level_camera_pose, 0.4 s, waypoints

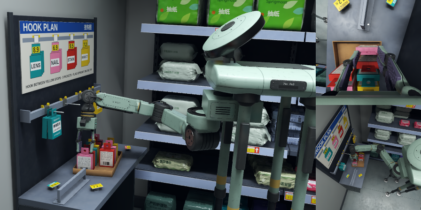R -313 599 1574, -2 98 -21, -100 0 8, 46. Base. Camera 720, 1 23 97, 100 -5 0
R422650644498598479400500508046 B500500500

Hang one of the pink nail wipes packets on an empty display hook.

R422651643498598479400500508031
